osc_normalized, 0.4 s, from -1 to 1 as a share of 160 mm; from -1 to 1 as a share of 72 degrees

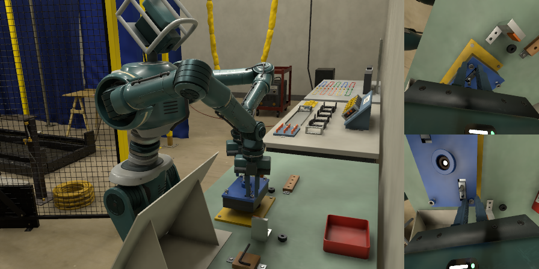R 426 -78 926, -1 0 -100, 98 21 -1, 16. L 338 74 926, 0 0 -100, 91 42 0, 22. Base. Camera 755 -1127 1434, -41 87 -27, 91 42 -3

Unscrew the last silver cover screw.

[-0.001, -0.001, -0.009, 0.000, -0.001, 0.028, 0.99, -0.005, -0.001, -0.012, 0.000, 0.000, 0.027, 1.00, 0.000, 0.000, 0.000]
